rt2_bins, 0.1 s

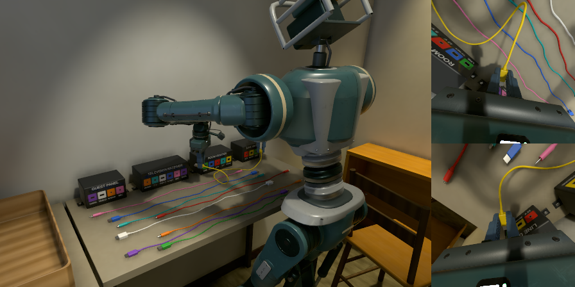R 453 -218 76, 2 0 -100, 55 84 1, 14. L 453 134 90, 2 -1 -100, -55 83 -2, 14. Base. Camera -516 783 609, 75 -56 -34, -60 -80 1

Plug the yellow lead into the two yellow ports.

0 130 128 129 128 129 143 255 128 113 128 128 128 119 254 128 128 128
